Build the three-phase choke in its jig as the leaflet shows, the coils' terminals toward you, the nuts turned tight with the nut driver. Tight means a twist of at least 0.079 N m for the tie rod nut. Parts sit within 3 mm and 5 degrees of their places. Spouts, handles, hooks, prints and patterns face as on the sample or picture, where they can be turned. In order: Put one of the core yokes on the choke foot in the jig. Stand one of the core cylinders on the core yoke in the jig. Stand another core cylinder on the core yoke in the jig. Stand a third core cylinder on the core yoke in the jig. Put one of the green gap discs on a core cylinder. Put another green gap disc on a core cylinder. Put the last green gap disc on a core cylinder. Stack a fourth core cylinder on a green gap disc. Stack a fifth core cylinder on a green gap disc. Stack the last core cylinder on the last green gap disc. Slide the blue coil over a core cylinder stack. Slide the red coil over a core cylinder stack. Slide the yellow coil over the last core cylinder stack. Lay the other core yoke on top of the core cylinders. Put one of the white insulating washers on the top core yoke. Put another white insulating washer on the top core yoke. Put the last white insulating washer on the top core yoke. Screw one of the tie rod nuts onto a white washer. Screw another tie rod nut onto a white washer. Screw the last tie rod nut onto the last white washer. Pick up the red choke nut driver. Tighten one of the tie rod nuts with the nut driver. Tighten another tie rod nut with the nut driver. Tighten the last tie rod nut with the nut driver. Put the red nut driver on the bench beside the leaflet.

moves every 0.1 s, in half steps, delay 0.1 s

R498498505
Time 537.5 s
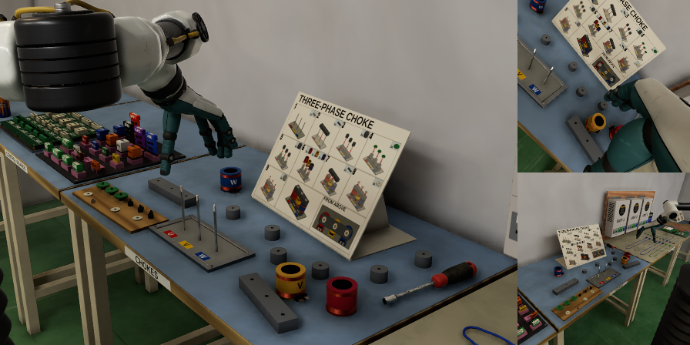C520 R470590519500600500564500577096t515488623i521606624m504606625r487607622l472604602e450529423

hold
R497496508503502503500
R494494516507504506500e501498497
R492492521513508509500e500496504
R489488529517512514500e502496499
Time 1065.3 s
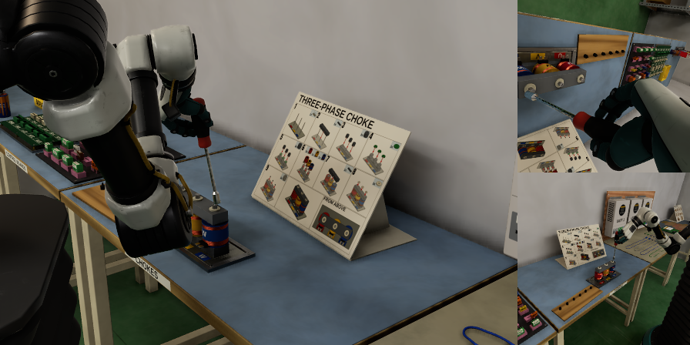C520 R470591570554561558416541535024t514531624i524570625m506569625r490543556l478542551e463597475

R498496496495462498500
R498494496495462498500
R499496498495460498500
R499496498494460496500
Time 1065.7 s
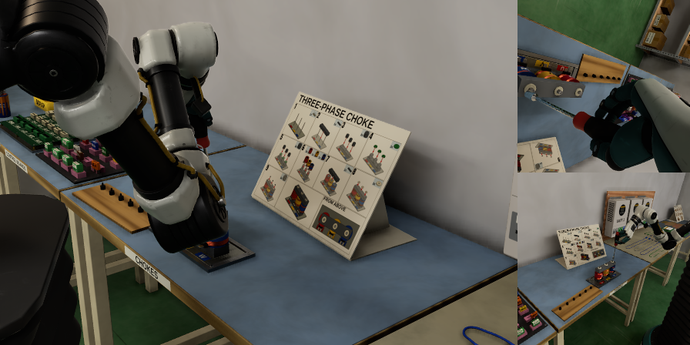C520 R470591570537563568410543509024t514531624i524570625m506569625r490543556l478542551e475593474

R499496498494462496500
R499496498495462498500t503524491i498489497
R500496500495462498500
R500498500495468498500
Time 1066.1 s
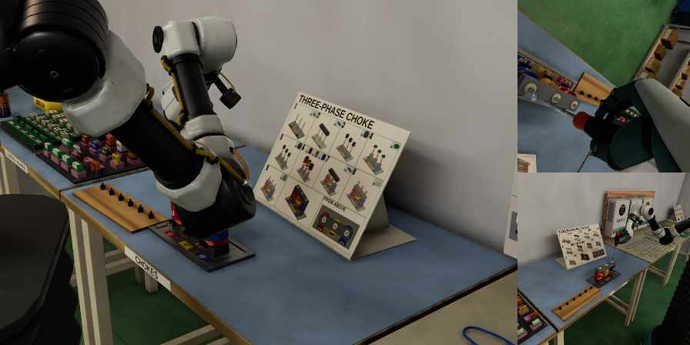C520 R469591570521565573412545485024t514531624i523571625m506569625r490543556l478542551e481589475

R497498499495476498500
R497498497497488499500
R497496497500496500500
hold
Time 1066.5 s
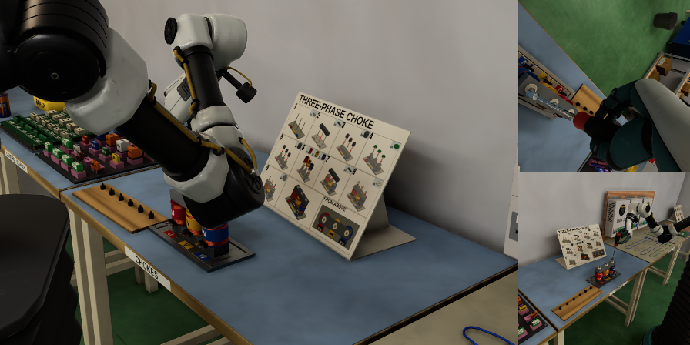C520 R469591570511567573416545472024t514531624i523571625m506569625r490543556l478542551e484586477

R499496498500500500500
hold
hold
R498498501501500506500
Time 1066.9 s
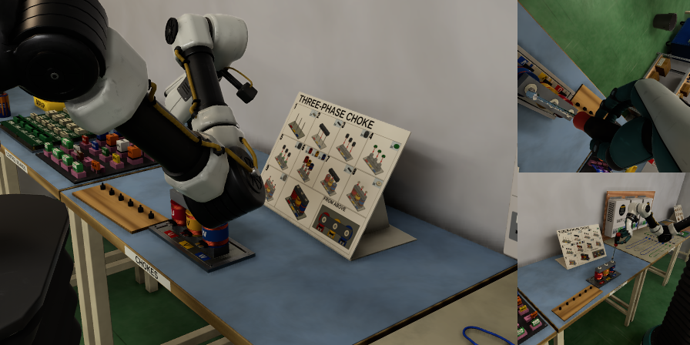C520 R469591570511567573416545471024t514531624i523571625m506569625r490543556l478542551e485586477

R498498501499500512500
R499498498500500509500
R499496498
hold
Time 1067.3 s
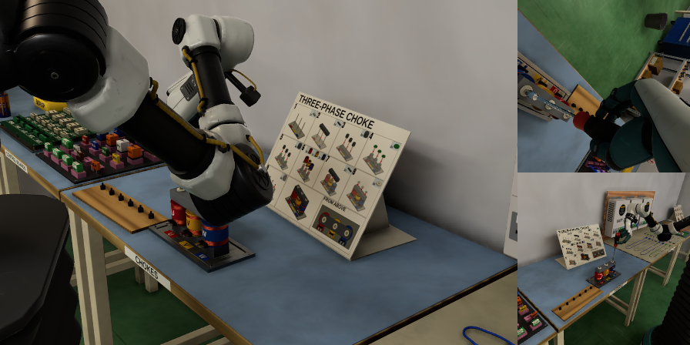C520 R469592571507568573413540471024t514531624i523571625m506569625r490543556l478542551e487584476

hold
R498496495501500502500
R497496493
R499498494
R498500496
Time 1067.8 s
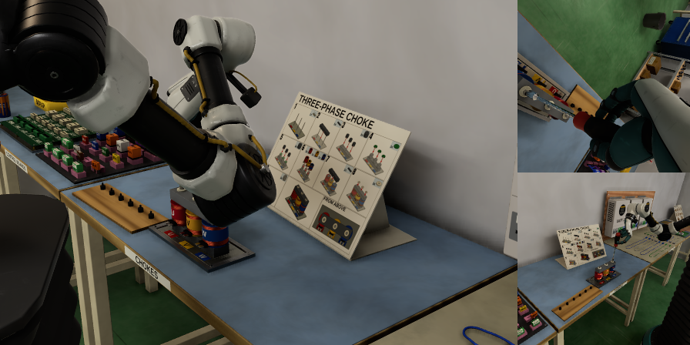C520 R469592570507567574413540471024t514531624i523571625m506569625r490543556l478542551e488584475

R497500499502500499500
hold
R497496497
hold
